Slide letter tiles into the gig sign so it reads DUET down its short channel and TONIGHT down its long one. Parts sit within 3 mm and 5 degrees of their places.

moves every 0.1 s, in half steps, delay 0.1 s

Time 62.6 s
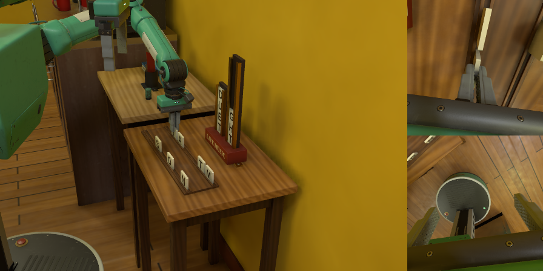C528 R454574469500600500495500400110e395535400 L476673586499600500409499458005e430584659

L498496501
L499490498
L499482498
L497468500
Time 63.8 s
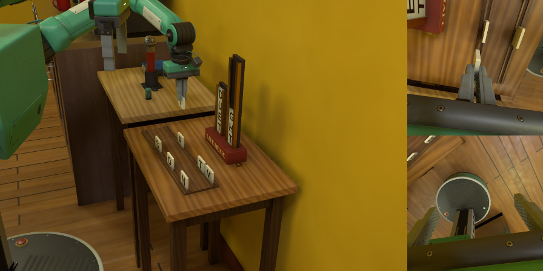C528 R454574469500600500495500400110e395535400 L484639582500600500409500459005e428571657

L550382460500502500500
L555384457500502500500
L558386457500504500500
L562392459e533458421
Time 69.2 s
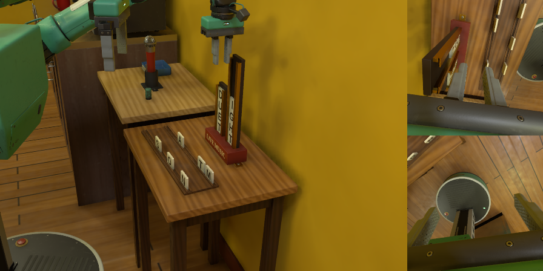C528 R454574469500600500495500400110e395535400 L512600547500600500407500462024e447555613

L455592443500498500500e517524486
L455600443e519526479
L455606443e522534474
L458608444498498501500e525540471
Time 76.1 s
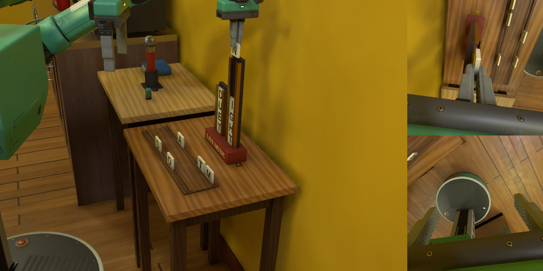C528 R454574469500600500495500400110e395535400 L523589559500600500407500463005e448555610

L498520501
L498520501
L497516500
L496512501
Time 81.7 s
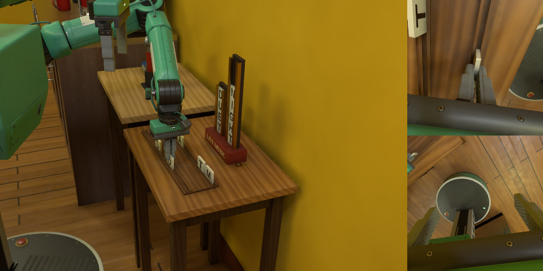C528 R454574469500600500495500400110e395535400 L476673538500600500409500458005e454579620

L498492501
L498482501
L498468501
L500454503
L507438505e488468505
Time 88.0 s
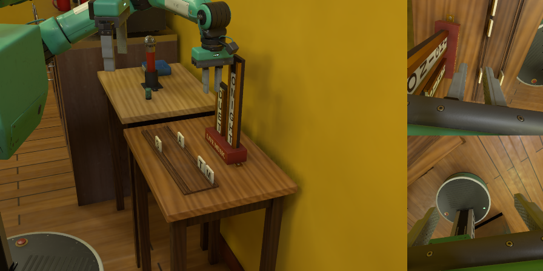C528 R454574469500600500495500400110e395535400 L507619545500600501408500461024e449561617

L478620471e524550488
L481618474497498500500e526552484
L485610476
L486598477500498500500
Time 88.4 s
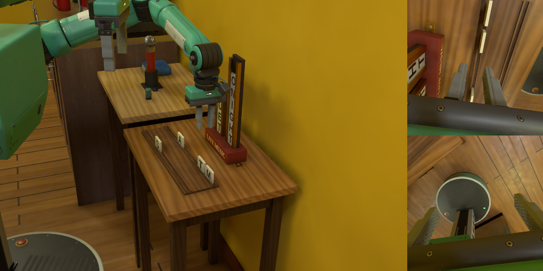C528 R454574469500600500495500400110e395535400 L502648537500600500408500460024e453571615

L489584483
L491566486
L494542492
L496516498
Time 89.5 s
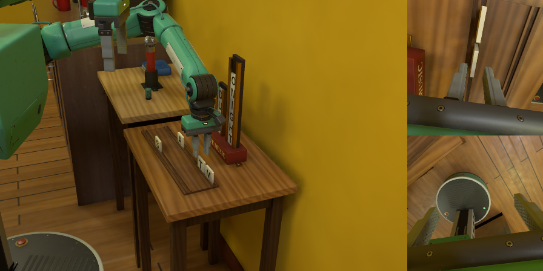C528 R454574469500600500495500400110e395535400 L500666533500600500409500460024e457581610

hold
hold
L498508501500498500500
L498516501500496500500
L498524501
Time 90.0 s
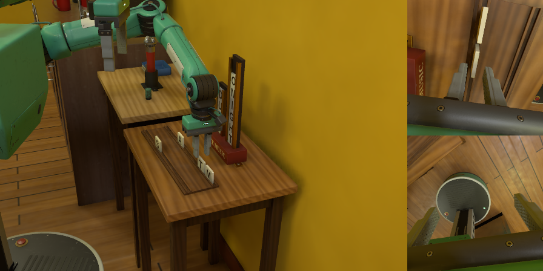C528 R454574469500600500495500400110e395535400 L500667533500600500409500459024e458581610

L498524501
L497520500
L497512500499500498476
hold
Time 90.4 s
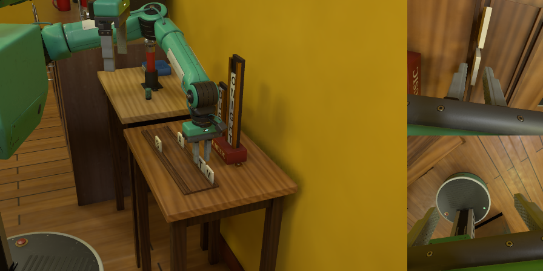C528 R454574469500600500495500400110e395535400 L500672533500600501409500458024e458584609

hold
hold
hold
L498490501
L498482501
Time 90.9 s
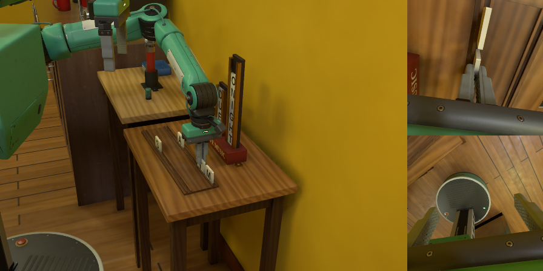C528 R454574469500600500495500400110e395535400 L500673533500600500409500458005e458584609

L498468501
L500454503
L502432506e491466505
L506414513e486456509
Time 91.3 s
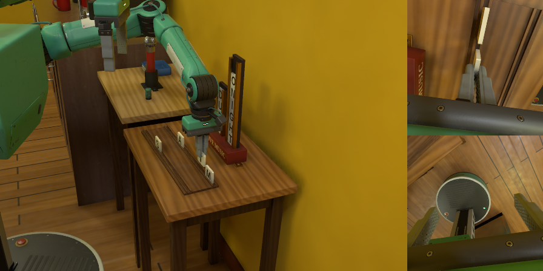C528 R454574469500600500495500400110e395535400 L500665534500600500409500458005e457581610

L511396519500502500500
L515384524
L519374529501502502500
L521370532501502502500
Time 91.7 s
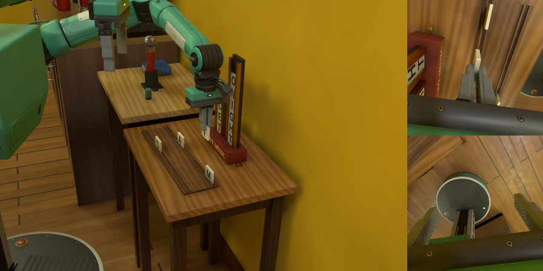C528 R454574469500600500495500400110e395535400 L503642538500600500409500459005e454571614

L523370533500504500500e480452504
L524370535e479452500
L528374539e484460493
L531380540500502500500e487466485
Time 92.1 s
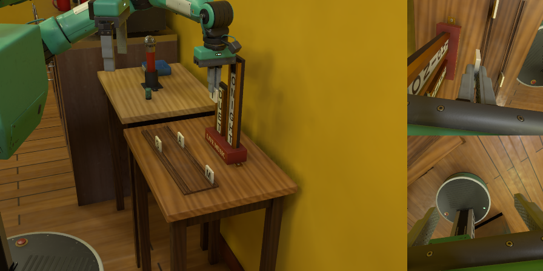C528 R454574469500600500495500400110e395535400 L509615545500600500408500461005e449561616

L533390540
L535402539502502499500
L535424539502502499500
L535446536
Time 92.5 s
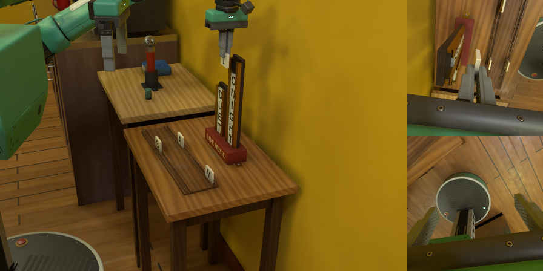C528 R454574469500600500495500400110e395535400 L516592553500600500407500462005e446554613

L531474531
L526494525
L516502516
hold
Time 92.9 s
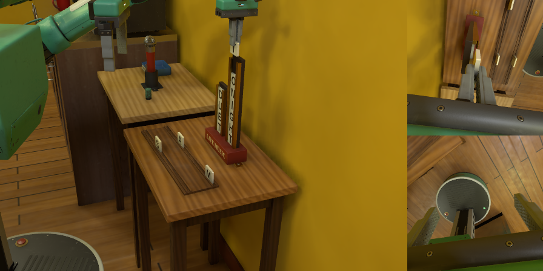C528 R454574469500600500495500400110e395535400 L523588559500600500407500462005e447554609

hold
hold
hold
L498500501500502500500
L498502501
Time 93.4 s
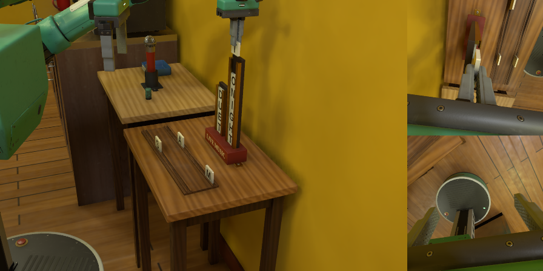C528 R454574469500600500495500400110e395535400 L523588559500600500407500462005e447554609

L498508501500500500500
L497514503
L497520503
L498522501
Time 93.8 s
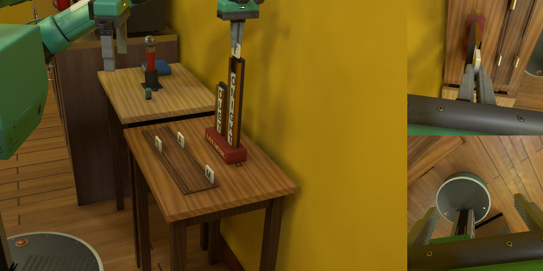C528 R454574469500600500495500400110e395535400 L524589559500600500407500463005e448555609

L498522501
L498518501
L498512501
L497506503
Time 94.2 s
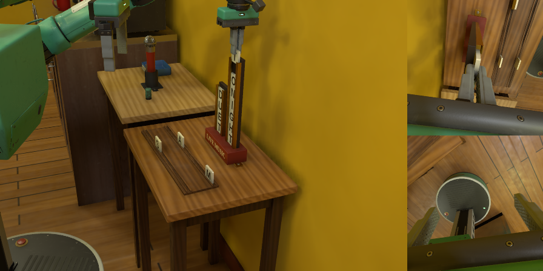C528 R454574469500600500495500400110e395535400 L524595559500600500407500463005e448557611

hold
hold
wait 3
L496500501
hold
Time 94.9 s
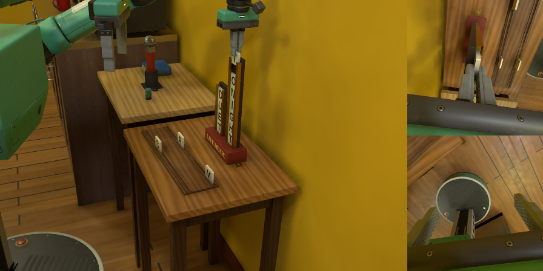C528 R454574469500600500495500400110e395535400 L524596559500600500407500463005e448557612

L496498501
hold
hold
L496498501500500500519
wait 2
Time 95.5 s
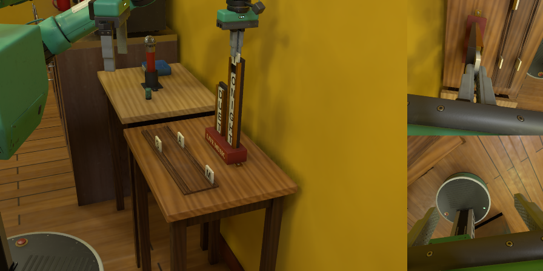C528 R454574469500600500495500400110e395535400 L524596559500600500407500463005e448557612

hold
L498494501
L498484501
L491476495
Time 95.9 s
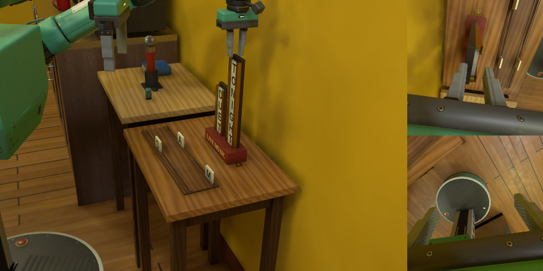C528 R454574469500600500495500400110e395535400 L524596559500600500407500463024e448557612

L481476480
L469478466
L459480454
L452482446e493480485
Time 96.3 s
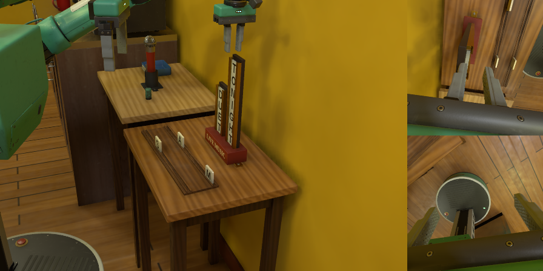C528 R454574469500600500495500400110e395535400 L520591555500600500407500463024e447555610

L449484439e493478480
L447486437
L450490440
L455492449
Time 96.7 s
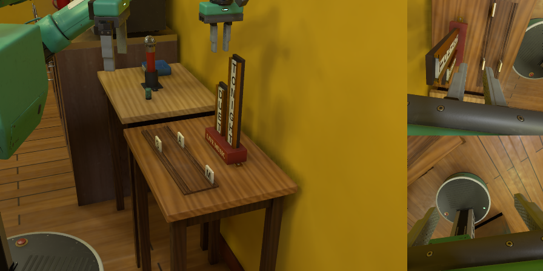C528 R454574469500600500495500400110e395535400 L510588543500600501407500463024e445550607

L461494457
L473496471
hold
hold
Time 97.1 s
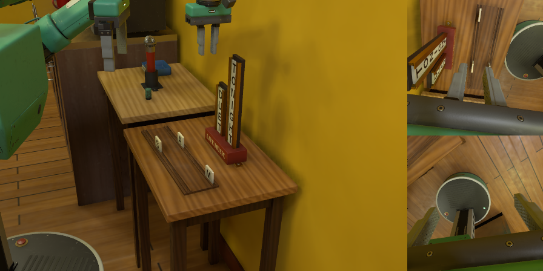C528 R454574469500600500495500400110e395535400 L502587533500600501407500463024e444548604

L498498504
hold
hold
hold
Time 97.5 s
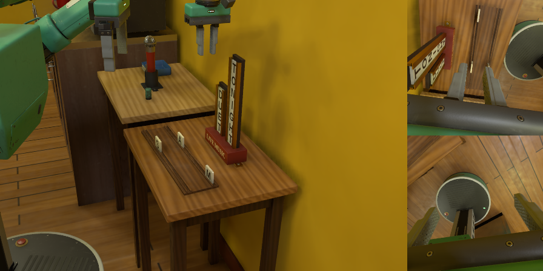C528 R454574469500600500495500400110e395535400 L502587533500600500407500463024e444548604

hold
hold
hold
hold
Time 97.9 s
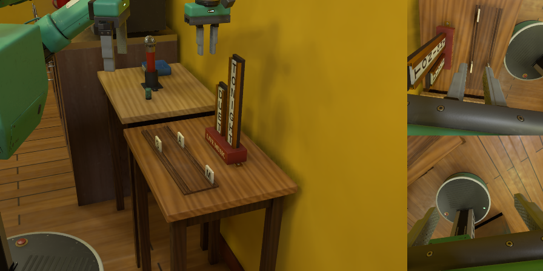C528 R454574469500600500495500400110e395535400 L502587533500600500407500463024e444548604

hold
hold
hold
hold
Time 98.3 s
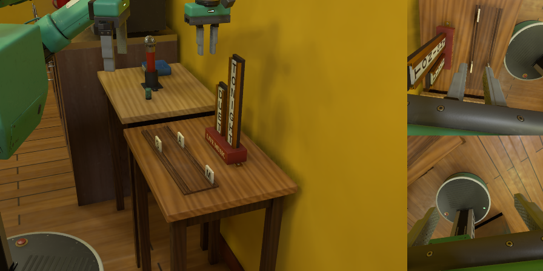C528 R454574469500600500495500400110e395535400 L502587533500600500407500463024e444548604

done
